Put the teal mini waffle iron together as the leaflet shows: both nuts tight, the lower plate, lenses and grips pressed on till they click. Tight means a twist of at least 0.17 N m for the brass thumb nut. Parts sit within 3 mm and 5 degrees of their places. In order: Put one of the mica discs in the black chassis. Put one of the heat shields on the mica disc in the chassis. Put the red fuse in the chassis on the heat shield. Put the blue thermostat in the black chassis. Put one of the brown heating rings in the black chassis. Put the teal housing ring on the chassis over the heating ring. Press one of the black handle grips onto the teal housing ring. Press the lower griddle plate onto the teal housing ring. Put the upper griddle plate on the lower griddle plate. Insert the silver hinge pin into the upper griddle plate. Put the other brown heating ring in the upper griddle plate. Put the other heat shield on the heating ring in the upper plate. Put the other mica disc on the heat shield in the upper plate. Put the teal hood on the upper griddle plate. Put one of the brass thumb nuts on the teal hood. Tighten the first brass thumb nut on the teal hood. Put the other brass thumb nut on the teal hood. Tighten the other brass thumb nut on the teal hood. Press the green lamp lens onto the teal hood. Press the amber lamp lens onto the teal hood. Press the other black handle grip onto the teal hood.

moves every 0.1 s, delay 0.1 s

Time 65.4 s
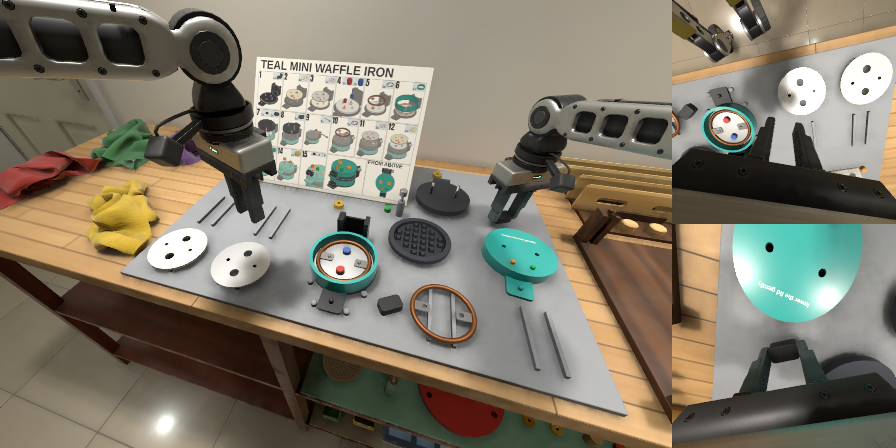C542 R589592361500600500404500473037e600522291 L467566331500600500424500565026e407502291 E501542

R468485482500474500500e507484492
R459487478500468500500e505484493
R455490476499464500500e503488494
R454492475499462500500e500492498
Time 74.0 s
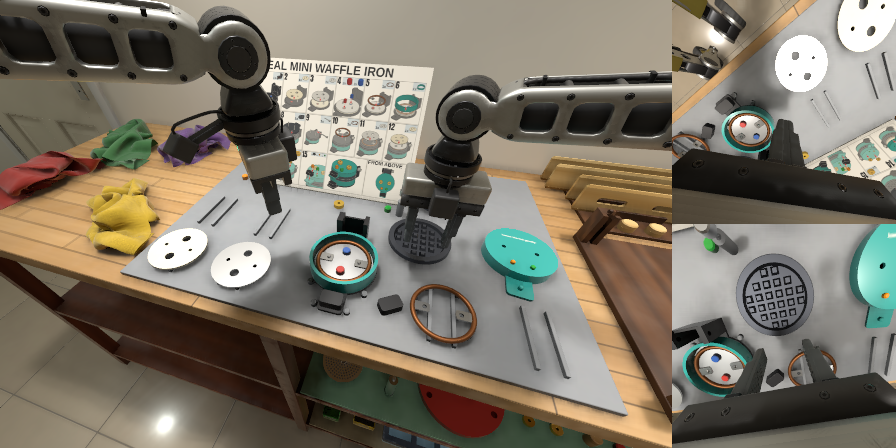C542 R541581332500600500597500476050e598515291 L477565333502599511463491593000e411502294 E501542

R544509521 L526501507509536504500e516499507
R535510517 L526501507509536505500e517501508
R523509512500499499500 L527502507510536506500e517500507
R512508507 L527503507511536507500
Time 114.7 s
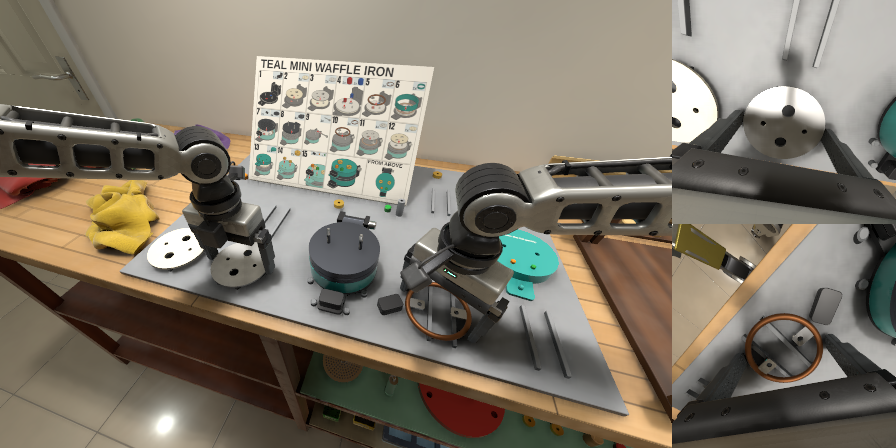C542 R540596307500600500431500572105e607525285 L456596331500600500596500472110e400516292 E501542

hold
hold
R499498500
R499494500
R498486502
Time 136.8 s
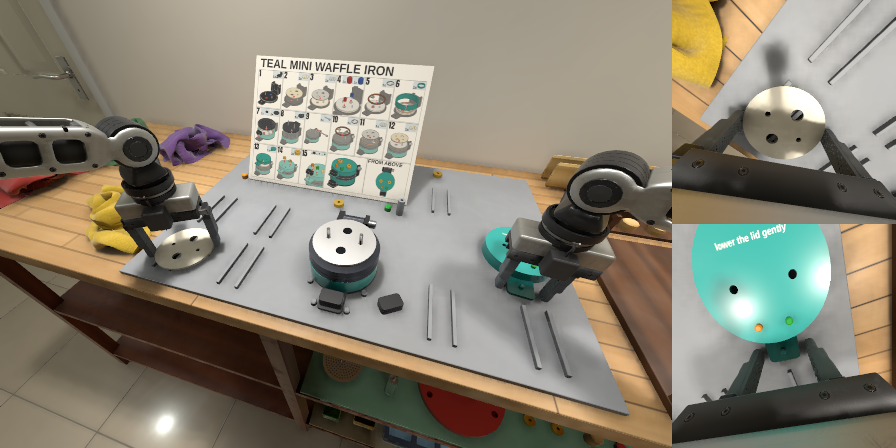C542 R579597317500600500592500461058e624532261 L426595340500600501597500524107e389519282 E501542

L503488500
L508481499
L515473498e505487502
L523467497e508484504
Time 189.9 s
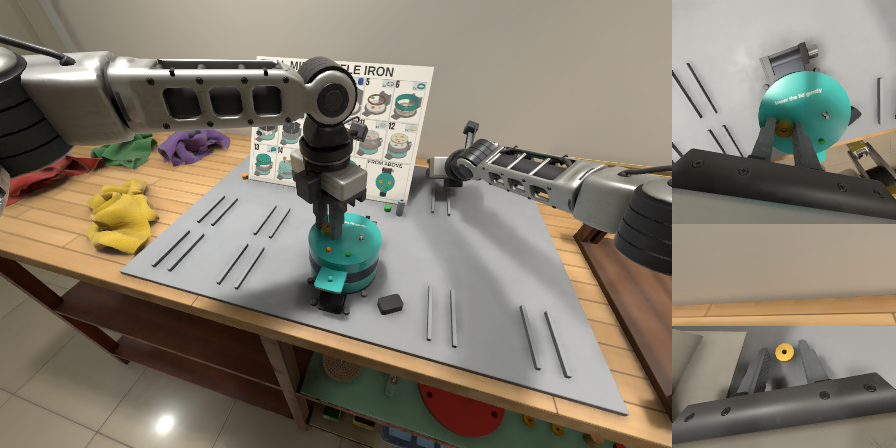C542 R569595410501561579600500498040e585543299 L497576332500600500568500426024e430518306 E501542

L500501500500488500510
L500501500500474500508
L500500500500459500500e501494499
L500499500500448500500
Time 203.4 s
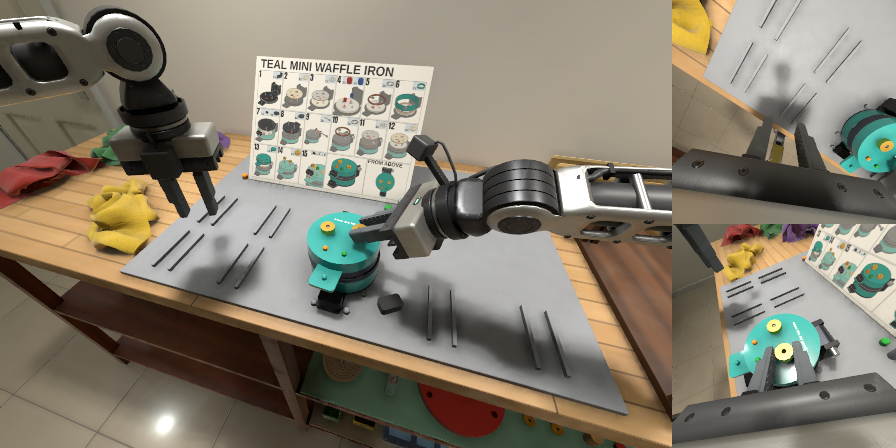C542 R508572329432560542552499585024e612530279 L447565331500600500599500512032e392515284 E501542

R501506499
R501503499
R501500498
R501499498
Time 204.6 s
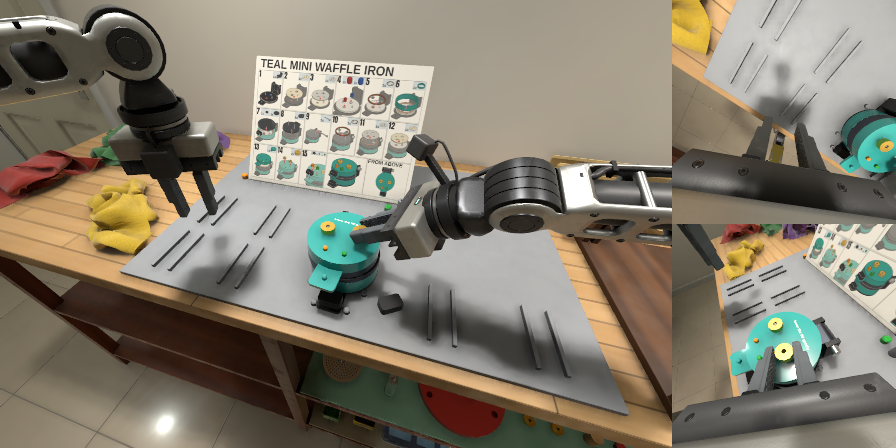C542 R509572328432561541552500585024e613530279 L447565331500600500599500512032e392515284 E501542

hold
R500502501
R499502501
hold
R500502500
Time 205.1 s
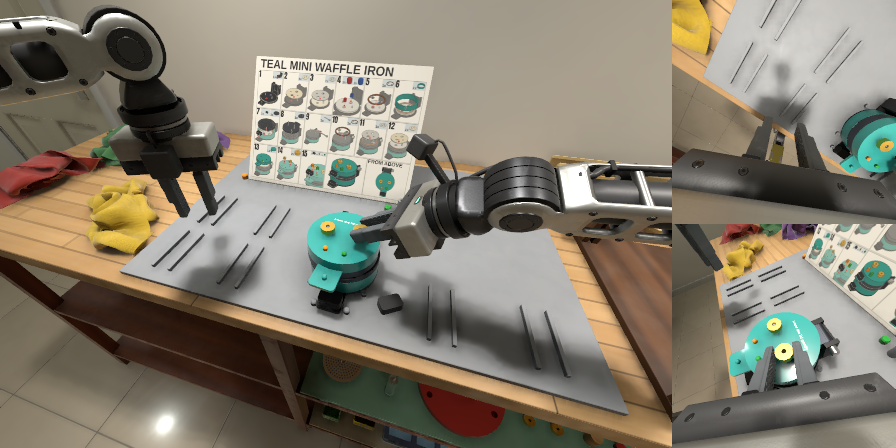C542 R509572328433561541552500585024e613530279 L447565331500600500599500512032e392515284 E501542

R500503499
R500503500
R500503500
R501502500
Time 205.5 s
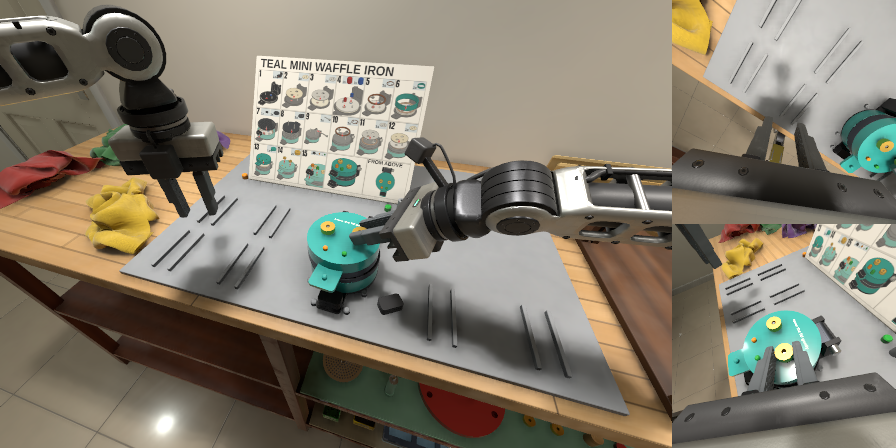C542 R509573328433561541552500585024e612530279 L447565331500600500599500512032e392515284 E501542

hold
R500500500
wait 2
R500500500500500500510
R500500500500500500508
hold
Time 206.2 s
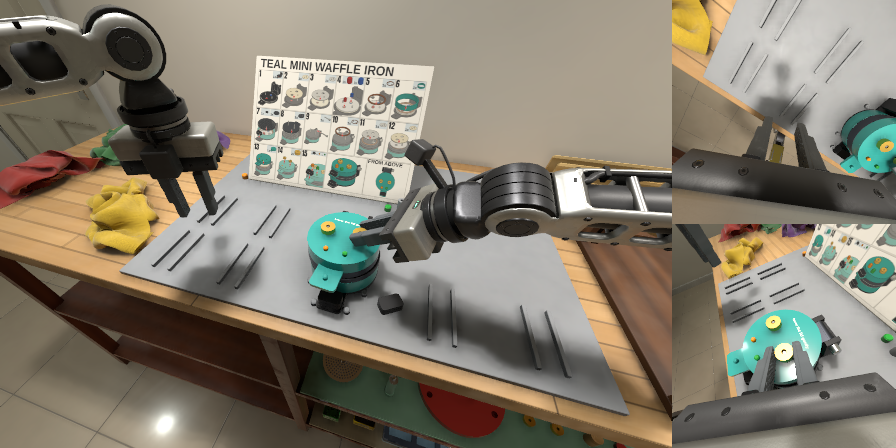C542 R509574328433561541552500585034e612530279 L447565331500600500599500512032e392515284 E501542

hold
R500500500499500498500
R500501500497500495500
R500501500494500491500
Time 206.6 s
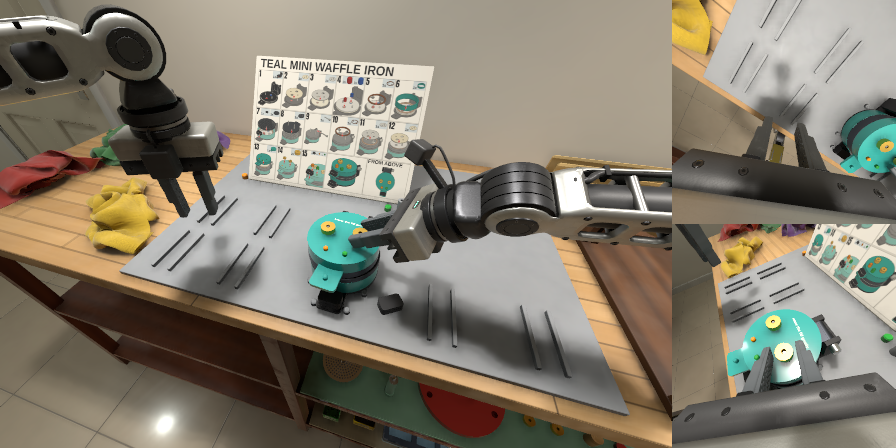C542 R509574328434563541552499585032e611529281 L446565331500600500599500512032e392514284 E501542

R500501500491500486500
R499501500490500483500
R499501500490500483500
R500501500489500483500
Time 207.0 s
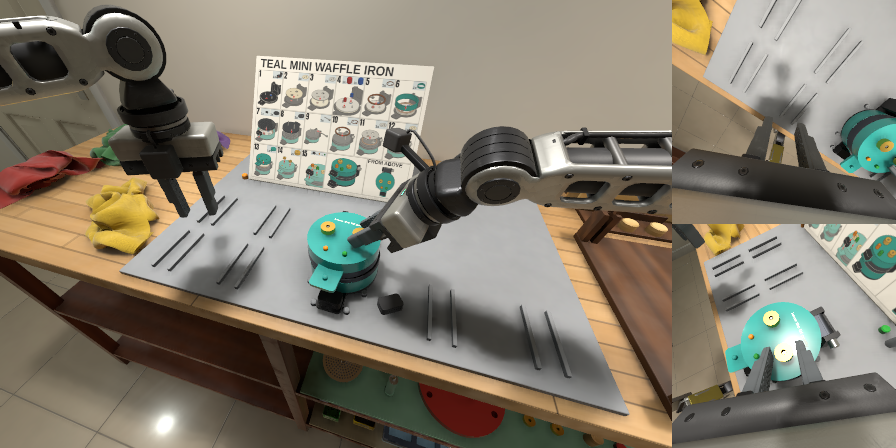C542 R509574328449580531552500585032e603521288 L447565331500600500599500512032e392514284 E501542

R501500499489500482500e470479518
R501501499490500482500
R501502500490500483500
R501502500489500483500
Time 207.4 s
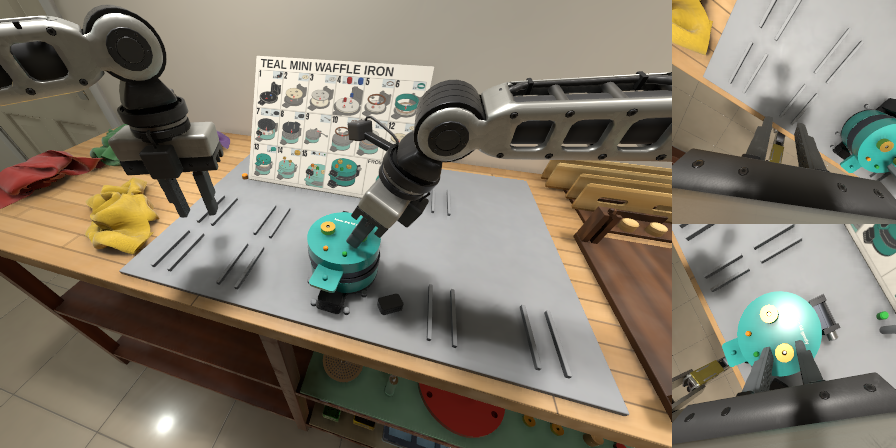C542 R509575328469593519552500586032e594515294 L447565331500600500599500512032e392514284 E501542

R501501499489500483500
R501501499491500485500
R501501500493500488500
R500500500496500492500
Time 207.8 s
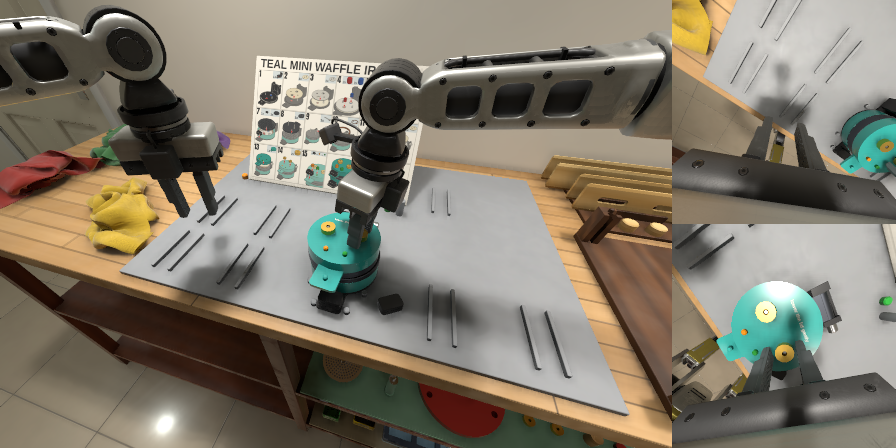C542 R509575328493600504552500586032e580512299 L447565331500600500599500512032e392515284 E501542

R500500500
hold
hold
hold
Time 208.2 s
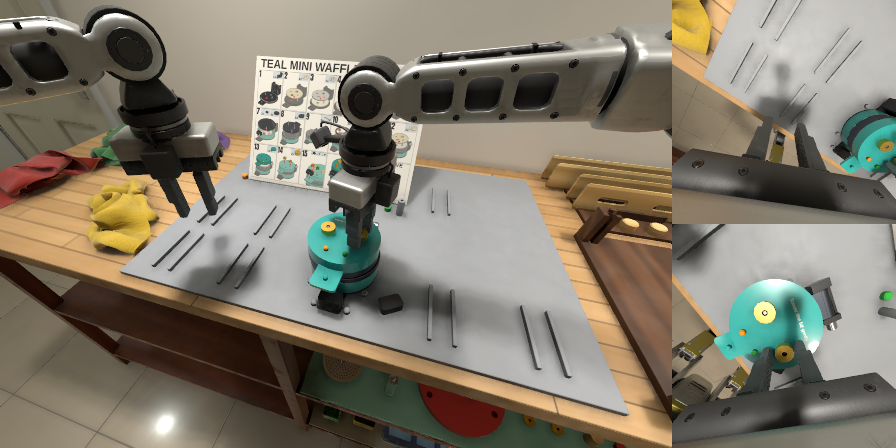C542 R509575328500600500552500586032e576511301 L447565331500600500599500512032e392515284 E501542

R500500500500512500488e499495499
R500500500500526500500
R500500500500541500500
R500500500500551500500e498492498
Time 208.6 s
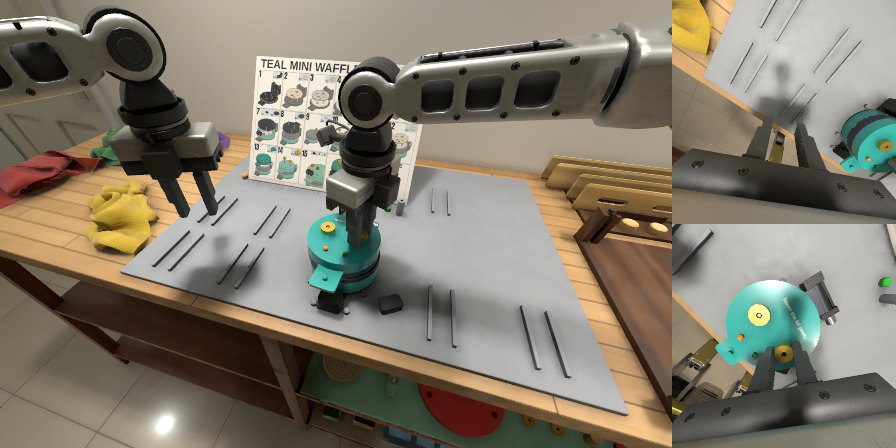C542 R510576328500600500572500569024e575510300 L447565331500600500599500512032e392515284 E501542

R500500500500557500500
R500500500500558500500e497490497
R500500500500558500500
R500500500500558500500e496489497
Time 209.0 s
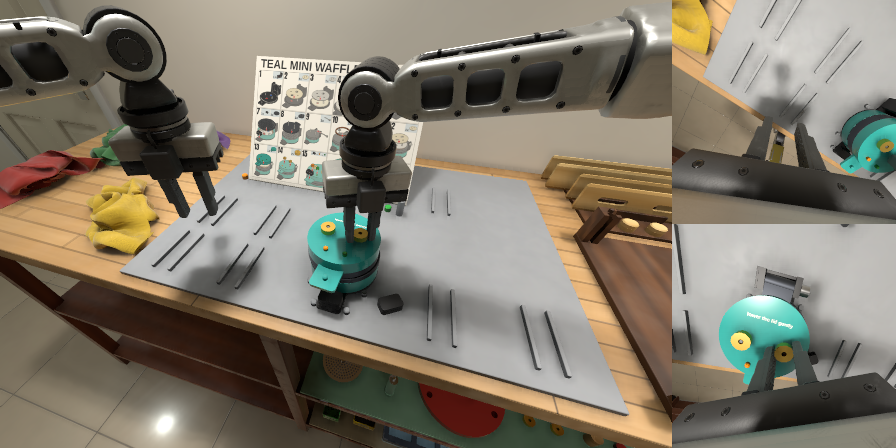C542 R510575328500600500600500493024e574506299 L446565331500600500599500512032e392515284 E501542

R500500500500558500500
R500500500500558500500e495489497
R500500500500558500500
R500500500500558500500e494488496
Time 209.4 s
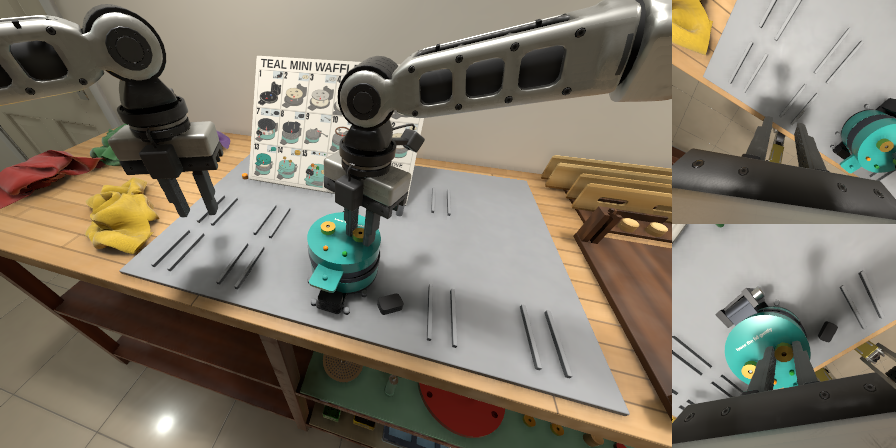C542 R510575328500600500568500427024e573502298 L446565331500600500599500512032e392514284 E501542

R500500500500558500500
R500500500500558500500e493487496
R500500500500558500500
R500500500500558500500e491487495
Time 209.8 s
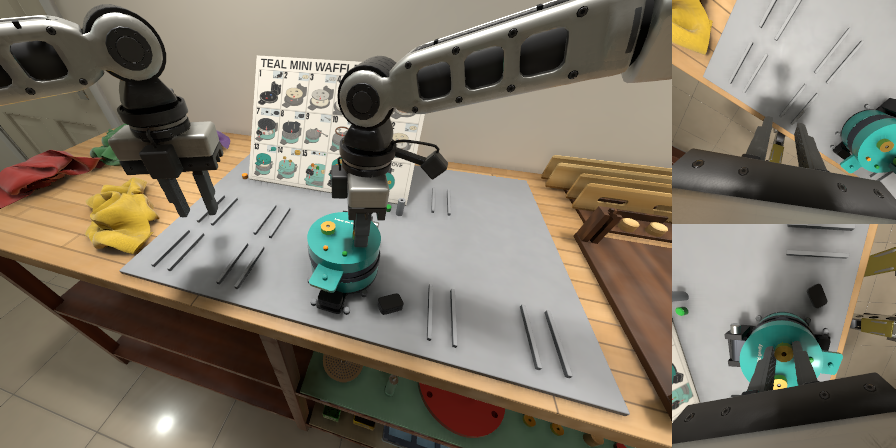C542 R510576328500600500478500402024e570496296 L447565331500600500599500512032e392515284 E501542

R500500500500558500500
R500500500500558500500e489487494
R500500500500558500500e494493497
R500500500500558500500e499499500
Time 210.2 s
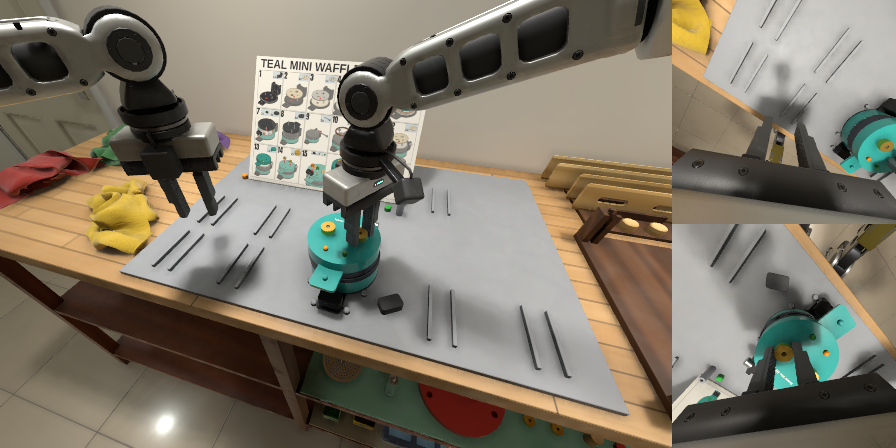C542 R510576328500600500412500453024e566491294 L446565331500600500599500512032e392515284 E501542

R500500500500558500500
R500500500500558500500e499500500
R500500500500558500500e502503501
R500500500500558500500
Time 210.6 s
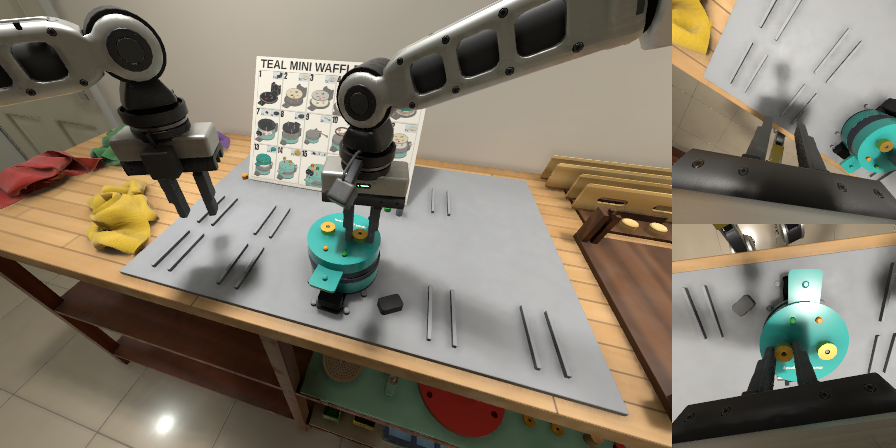C542 R510576328500600500407500537024e566491294 L447565331500600500599500512032e392515284 E501542

R500500500500558500500e500500500
R500500500500558500500
R500500500500558500500
R499500500500554500500
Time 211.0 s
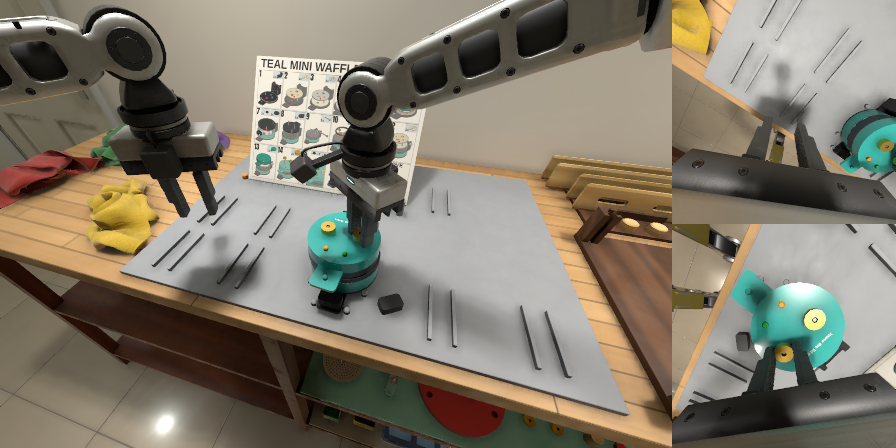C542 R509576328500600500467500594024e564489293 L446565331500600500599500512032e392514284 E501542

R500500500500534500500
hold
R500500500500502500500
hold
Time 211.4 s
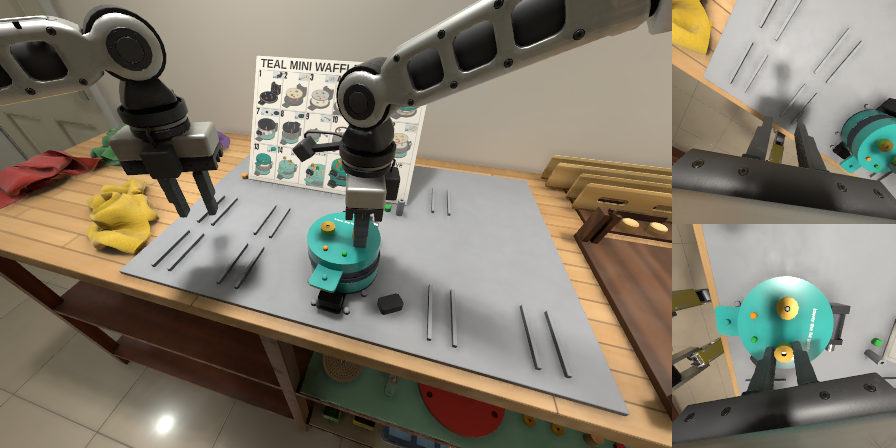C542 R510576328500600500507500600024e563488292 L447565331500600500599500512032e392514284 E501542

hold
R500500500500488500510
R500500500500474500508
R500500500500460500500e508509505
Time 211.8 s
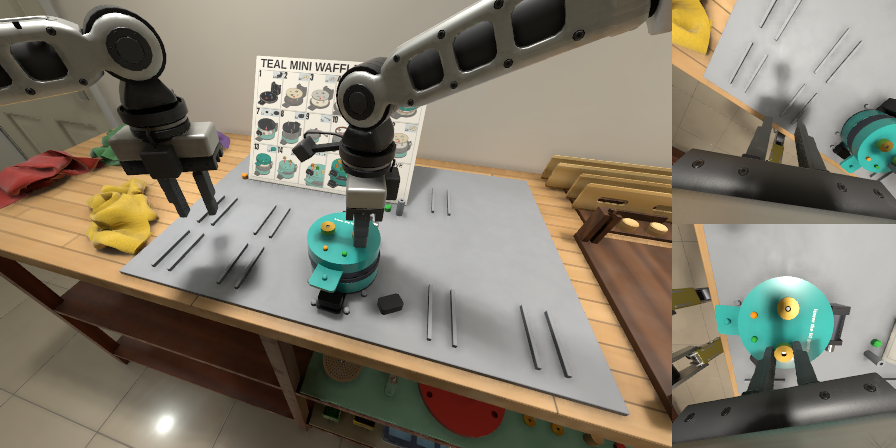C542 R509576328500600500501500600034e564488292 L447565331500600500599500512032e392514284 E501542

R500500500500449500500
R500500500500444500500e510512506
R500500500500443500500
R500500500500442500500e508513505
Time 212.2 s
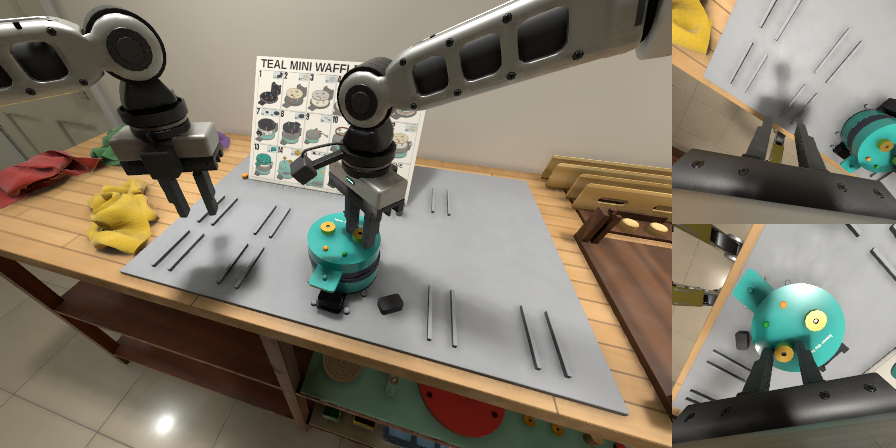C542 R509576328500600500429500570032e569495295 L447565331500600500599500512032e392515284 E501542

R500500500500442500500
R500500500500443500500e506512505
R500500500500443500500
R500500500500443500500e505511504
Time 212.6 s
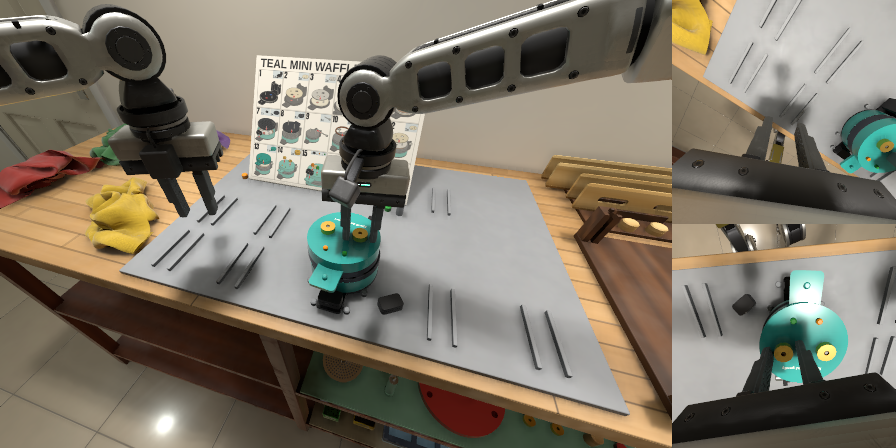C542 R509576328500600500400500492032e572500298 L447565331500600500599500512032e392514284 E501542

R501501500500443500500
R500500500500442500500e503510503
R500500500500442500500
R500500500500443500500e502509503
